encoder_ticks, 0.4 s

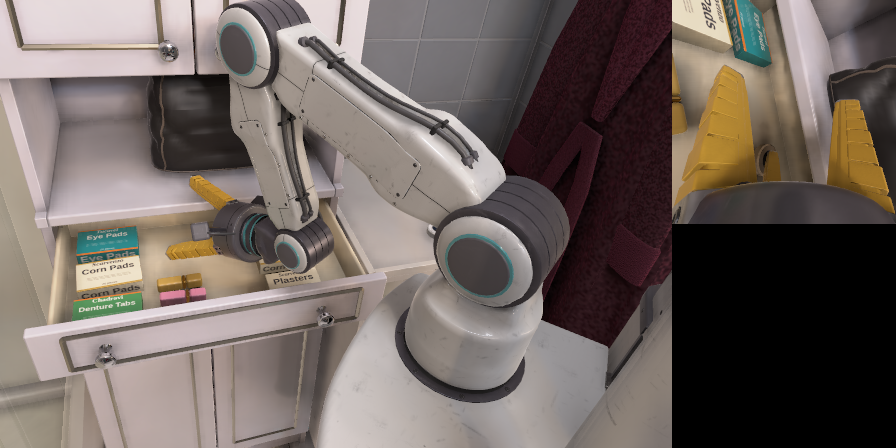R joints 12 67 139 -94 102, 519 -95 849, 91 -19 -36, 31 -27 91, 100. Torso joints 491. Camera 64 442 1395, 29 -74 -61, -89 -44 11
2181,2806,3629,977,3205,100,491

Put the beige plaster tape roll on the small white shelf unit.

2112,2725,3666,1146,3212,101,491
